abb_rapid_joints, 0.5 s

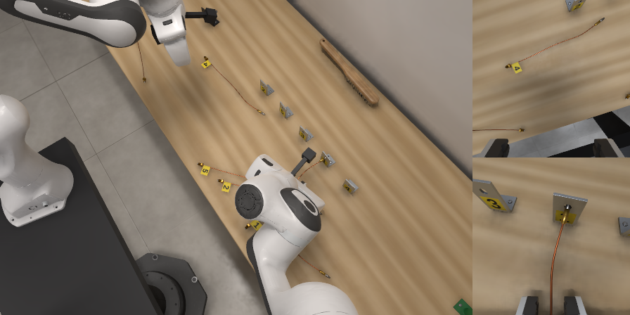R joints -34 56 60 115 -114 38 -93, 656 -89 28, 59 13 -80, 22 -98 0, 24. L joints 87 -17 -82 128 -18 52 -183, 590 328 211, 7 -6 -100, -33 -94 3, 80. Camera 402 -320 954, 16 37 -91, 83 -55 -8
T_ROB_R: MoveAbsJ [-34.1,55.9,60.4,115.2,-114.2,37.9,-93.3], vmax, fine, tool0;
T_ROB_R: g_MoveTo 23.8;
T_ROB_L: MoveAbsJ [87.1,-17.2,-81.6,128.0,-18.1,51.8,-182.8], vmax, fine, tool0;
T_ROB_L: g_MoveTo 80.0;

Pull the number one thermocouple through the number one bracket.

T_ROB_R: MoveAbsJ [-32.9,55.9,59.9,115.1,-114.7,40.5,-89.1], vmax, fine, tool0;
T_ROB_R: g_MoveTo 5.8;
T_ROB_L: MoveAbsJ [87.2,-17.2,-81.7,128.0,-18.1,51.8,-182.9], vmax, fine, tool0;
